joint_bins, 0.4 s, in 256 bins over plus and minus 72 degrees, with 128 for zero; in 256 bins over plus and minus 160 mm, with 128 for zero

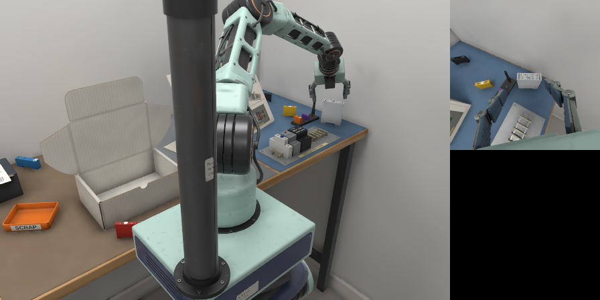R joints 46 58 -46 74 78 35 108, 305 -738 132, 28 -58 -77, -77 -61 18, 96. Torso joints 430. Base. Camera -419 376 617, 67 -56 -49, -65 -76 0

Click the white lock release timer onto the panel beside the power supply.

130 131 130 126 140 123 141 177 127 128 128 128
